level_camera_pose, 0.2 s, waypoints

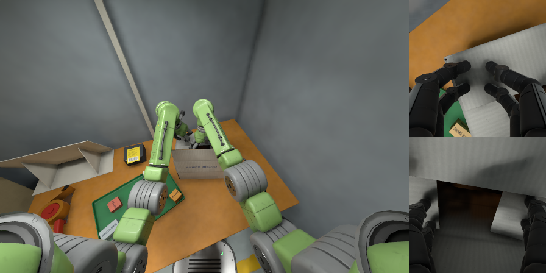R -3 588 427, 0 99 -10, 98 2 22, 126, tips 18 -73 147, 18 74 147, -18 75 147, -18 -74 147. L -119 570 514, 11 94 33, 95 0 -31, 19, tips 19 18 147, 18 -18 147, -18 -19 146, -18 18 146. Base. Head 0 48. Camera 810, 0 74 67, 100 0 0
R499647357500599490598502522126t500500500i500500500m500500500r500500500 L470643378511594533595500469019t500500500i500500500m500500500r500500500 B500500500 E500500

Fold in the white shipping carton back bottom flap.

R499646357500599489598502522126t500503500i500497499m500497500r500503500 L470646378510594533595500469020m500501501r500500502
